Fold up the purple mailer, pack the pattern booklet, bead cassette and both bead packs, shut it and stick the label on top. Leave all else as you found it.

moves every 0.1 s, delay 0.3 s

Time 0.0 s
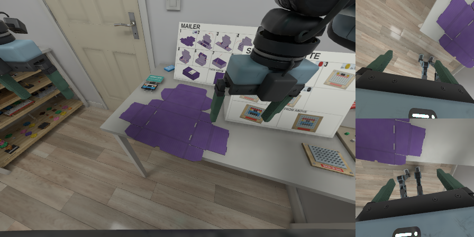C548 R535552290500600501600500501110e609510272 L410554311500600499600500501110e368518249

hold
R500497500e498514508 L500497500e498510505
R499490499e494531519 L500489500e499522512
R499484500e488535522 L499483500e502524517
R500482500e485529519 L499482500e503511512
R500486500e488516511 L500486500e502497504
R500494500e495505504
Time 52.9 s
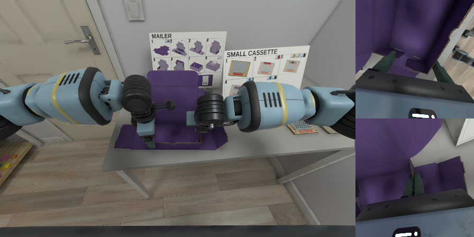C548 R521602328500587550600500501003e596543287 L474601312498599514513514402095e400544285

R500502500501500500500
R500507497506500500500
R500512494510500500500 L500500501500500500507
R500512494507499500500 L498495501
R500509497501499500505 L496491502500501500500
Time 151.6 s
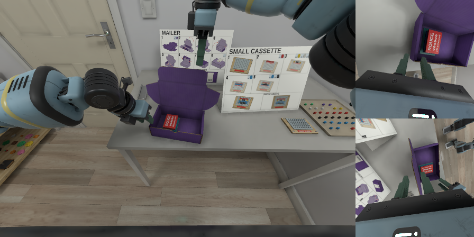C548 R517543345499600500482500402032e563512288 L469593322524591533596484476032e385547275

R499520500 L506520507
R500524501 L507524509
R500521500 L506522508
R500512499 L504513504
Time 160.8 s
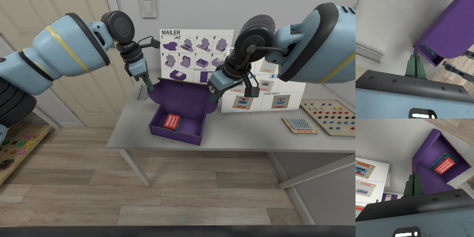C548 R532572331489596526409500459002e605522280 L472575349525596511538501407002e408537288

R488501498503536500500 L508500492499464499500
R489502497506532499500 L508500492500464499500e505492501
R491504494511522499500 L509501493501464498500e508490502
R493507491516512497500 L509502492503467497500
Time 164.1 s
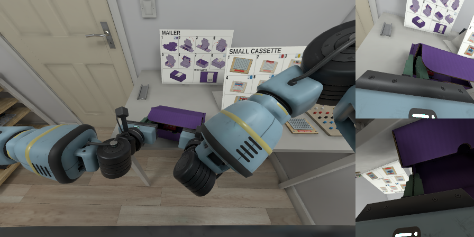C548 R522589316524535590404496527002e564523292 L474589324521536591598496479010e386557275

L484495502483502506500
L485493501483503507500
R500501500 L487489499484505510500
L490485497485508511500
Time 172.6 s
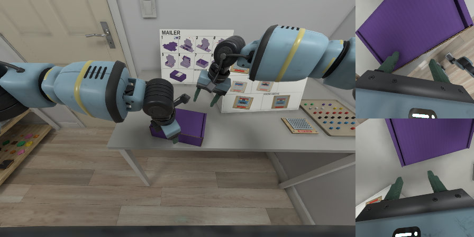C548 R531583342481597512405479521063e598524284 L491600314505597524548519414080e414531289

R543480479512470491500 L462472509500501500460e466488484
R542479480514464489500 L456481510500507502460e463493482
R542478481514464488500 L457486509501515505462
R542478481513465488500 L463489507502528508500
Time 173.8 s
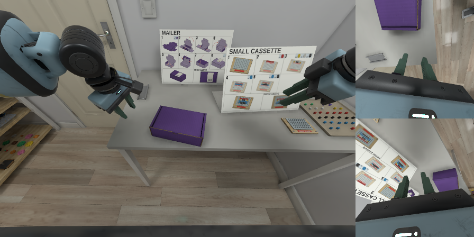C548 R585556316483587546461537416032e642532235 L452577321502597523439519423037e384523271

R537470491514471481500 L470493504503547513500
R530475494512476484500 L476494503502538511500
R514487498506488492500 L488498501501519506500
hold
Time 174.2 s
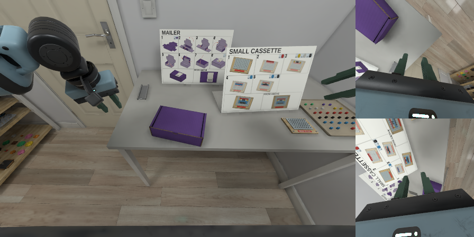C548 R602544311481581556512559420032e645537222 L439574322501597525402505483037e376524264

hold
R500501500500500500500
hold
hold
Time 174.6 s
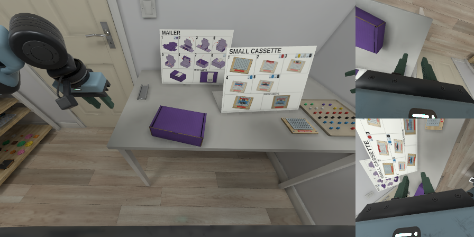C548 R606540311481579558524562425032e646537220 L436573322500597526400500500037e374525262

hold
B501497502
B501494505
B501491507
R501500500 B501488509
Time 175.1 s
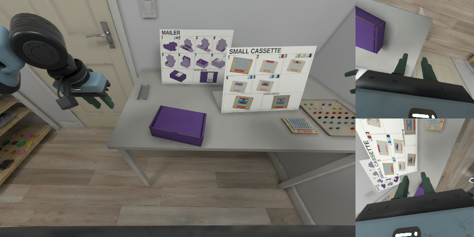C548 R606541311481579559525562425032e646537220 L436573322500597526400500499037e375525262

B501485512
B501483514
B502480516
B502477518
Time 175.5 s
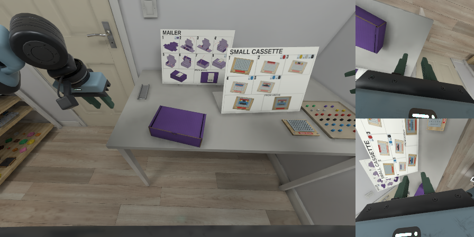C548 R606540311481579559525562425032e647537221 L436573323500597526400500499037e375525261

B502475521
B503473522
B503471524
B503469525
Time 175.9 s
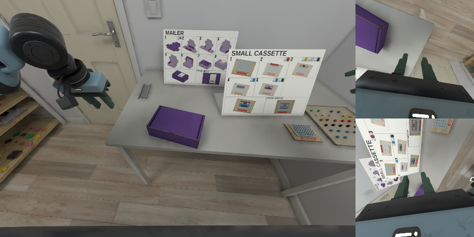C548 R606540311481579559525562425032e647537221 L436573322500597526400500499037e375525261

B503467527
B504465528
B504464529
B504463530
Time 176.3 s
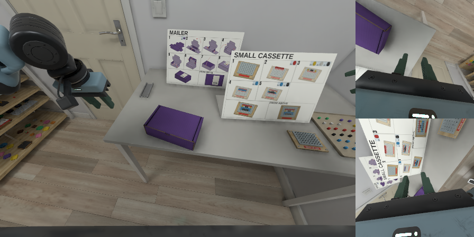C548 R606540311481579559525562425032e648537222 L436573323500597526400500499037e376525261

B504462531
B504462531
B504462531
B504461532
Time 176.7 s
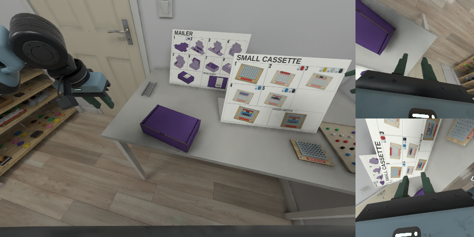C548 R606540311481579559525562425032e648537222 L436573323500597526400500499037e376525261

B504461532
B504462531
B504463530
B504463529
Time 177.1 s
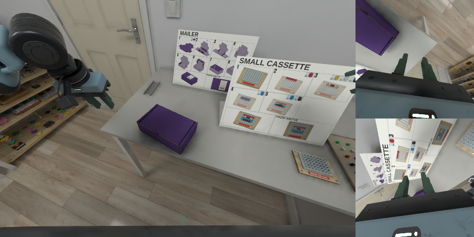C548 R606540311481579559525562425032e648537222 L436573323500597526400500499037e376525261

B504464529
B503466528
B503468527
B503469525
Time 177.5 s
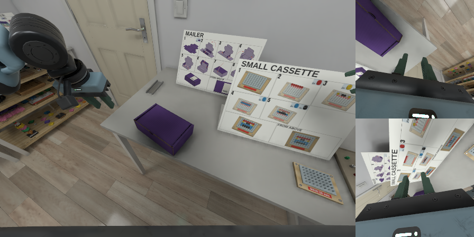C548 R606540311481579559525562425032e647537222 L436573323500597526400500499037e376525261

B503471523
B503473521
B502475520
B502478518
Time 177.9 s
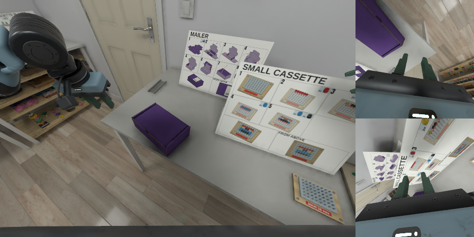C548 R606540311481579559525562425032e647537221 L436573323500597526400500499037e375525261

B502481516
B501483514
B501486511
B501489509
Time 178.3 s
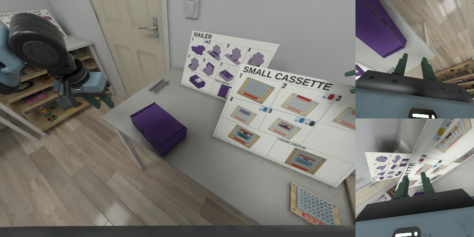C548 R606540311481579559525562425032e646537221 L436573323500597526400500499037e375525261

B501492506
B500495504
hold
hold
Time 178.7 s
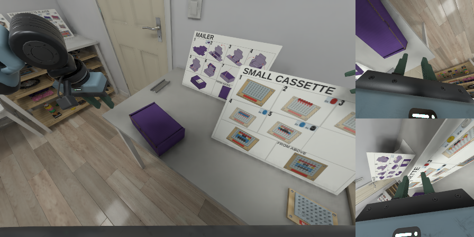C548 R606541311481579559525562425032e646537220 L436573323500597526400500499037e375525262

hold
hold
hold
hold
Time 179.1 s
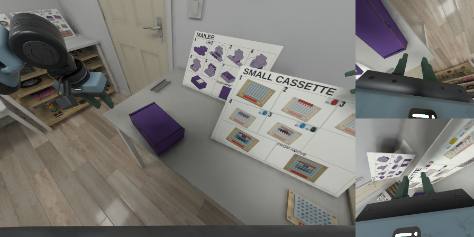C548 R606540311481579559525562425032e646537220 L436573323500597526400500499037e374525262

hold
R521496499
R543492498
R552493497
R551496497
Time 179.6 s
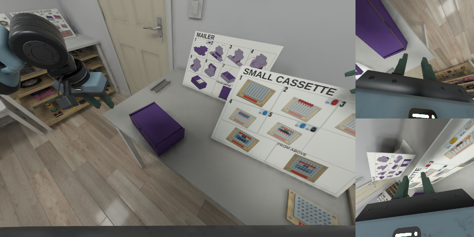C548 R607540311481579558525562425032e646538219 L436573322500597526400500499037e375525262

R550502497
R549509496
R547517495
R545523495
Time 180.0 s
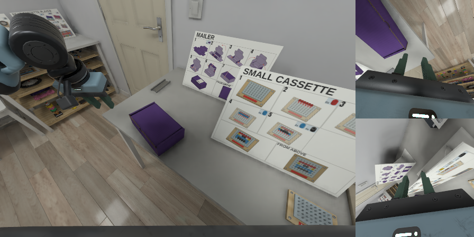C548 R629538310480579559525562425032e646540215 L436573323500597526400500499037e374525262

R543527495
R541530495
R537533495
R532537494
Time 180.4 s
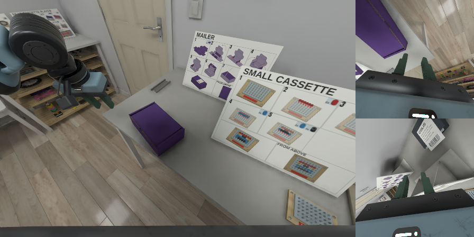C548 R649546308480579559525562425032e646542210 L436573323500597526400500499037e374525262

R521542494
R509547495e499509487 Le500499500
R498549495
R491545497
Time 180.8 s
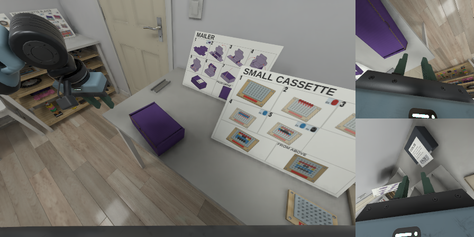C548 R665561306480578559524562426032e646544206 L436573323500597526400500499037e374525262

R492528497
R497509499
hold
R500500500499500500500
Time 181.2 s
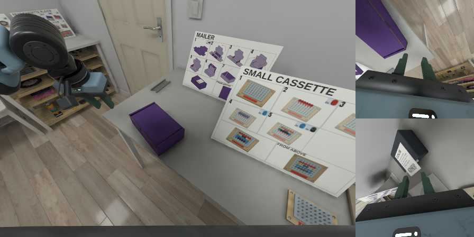C548 R664581304481579559524562425032e646547201 L436573323500597526400500499037e374525262

hold
hold
R499503501508500502500
R498507501515500504500
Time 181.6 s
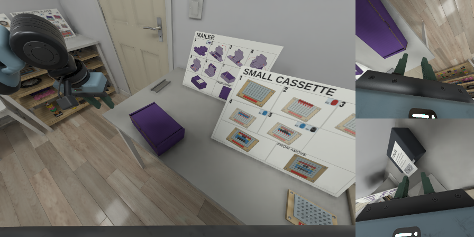C548 R663582304481579558524562425032e646547201 L436573323500597526400500499037e374525262

R498510499517500505500
R498509500517500506500e495515482
R498508501517500506500e495519486
R497509503516500505500
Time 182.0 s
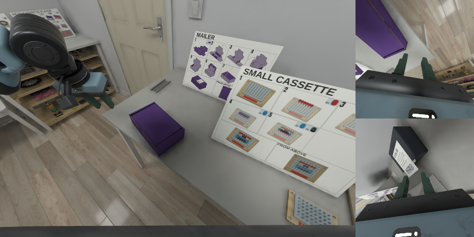C548 R663584305478569569522572435032e645549195 L436573323500597526400500499037e374525262

R495512511511500503500
R493515520
R493513521
R495510516
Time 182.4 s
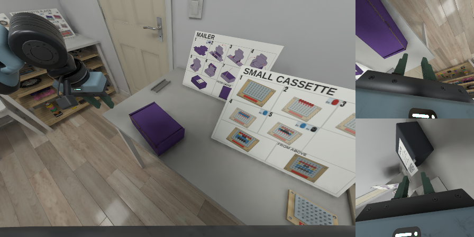C548 R662588306473548583515587454032e643556191 L436573322500597526400500499037e374524262

R497505509
hold
hold
R500500500500500500468
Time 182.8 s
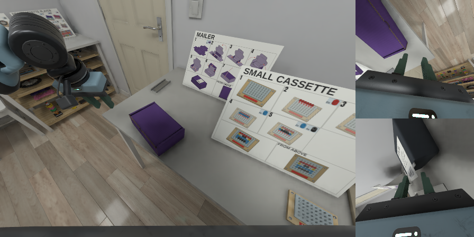C548 R659593314473547584515588455032e645555197 L436573322500597526400500499037e374524262

hold
hold
hold
hold
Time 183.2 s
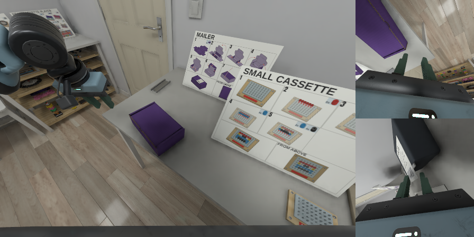C548 R659593314473547584514588455013e645555197 L436573322500597526400500499037e374524262

hold
R502505500
R502500501
R504493503
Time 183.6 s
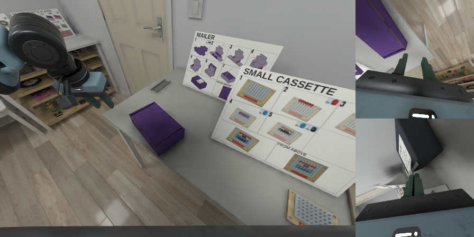C548 R659591314472545585515589457002e645555198 L436573323500597526400500499037e375525262

R507487507
R511481512
R515476518
R512474519
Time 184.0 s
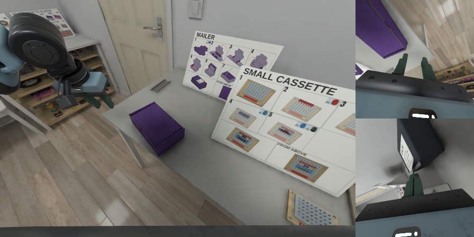C548 R659589315471547584515588456001e645554198 L436573322500597526400500499037e375524262

R510466515
R508463511
R505476506
hold
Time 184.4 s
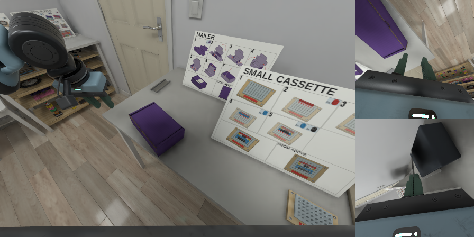C548 R665576322472547584515588455000e646549206 L436573322500597526400500499037e374524262

R501500501
hold
R501496499
R504478495
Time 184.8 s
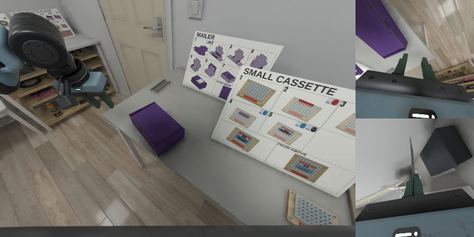C548 R666570324473547584515588455000e646547209 L436573322500597526400500499037e374524262

R507458492
R504449491
R498447493
R490448498500501500500
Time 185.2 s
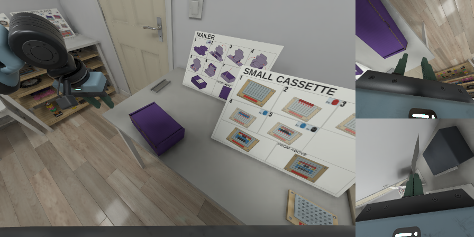C548 R668560322473547584515588456000e646546208 L436573322500597526400500499037e374524262

R482449501
R476452503
R471455506
R465462510500501500500
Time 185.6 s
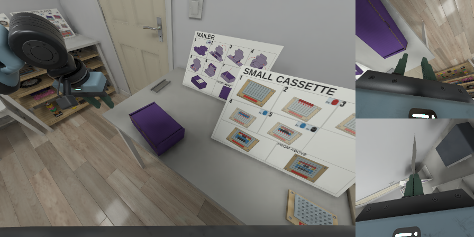C548 R664537320474547584514588455000e646543211 L436573322500597526400500499037e374524262

R459470514
R454481518501501500500
R452490520501502500500
R451495521
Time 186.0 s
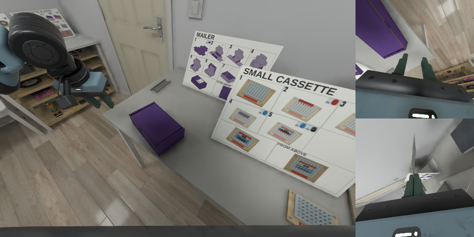C548 R649521323475547584514588455000e646539216 L436573322500597526400500499037e374524262

R451497522500501501500
R450499521500502500500
R450500520501502500500
R449500519501502500500
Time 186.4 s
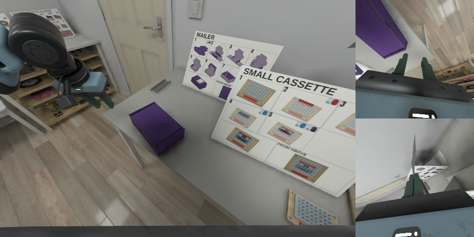C548 R627518332476547585513588455000e645536223 L436573322500597526400500499037e374524262

R449501517e492487525
R448502516500501500500e491486525
R449502514500502500500e489486527
R448504513
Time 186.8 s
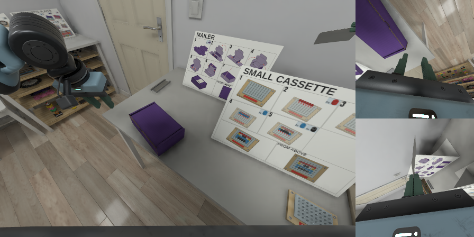C548 R605518341479547586512588455000e643532233 L436573322500597526400500499037e374524262

R448504512500501500500
R448504511501502500500
R447504510e479485531
R447505510500501500500
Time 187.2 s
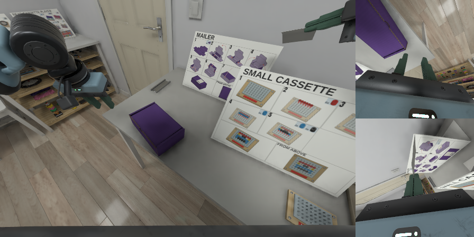C548 R582520346481547586511588454000e637526246 L436573323500597526400500499037e374525262

R447505509500502500500
R448508507
R447510504500501500500e470489529
R448514499500502500500e469490527
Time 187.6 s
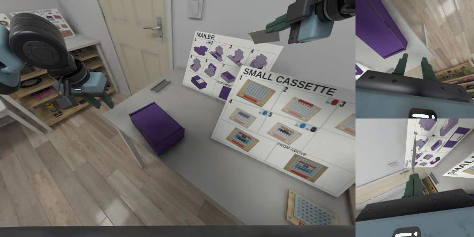C548 R559522351484547587509588454000e626520260 L436573322500597526400500499037e375525262

R450517494e469493525
R452520489500501500500
R454523486500502500500
R456525483
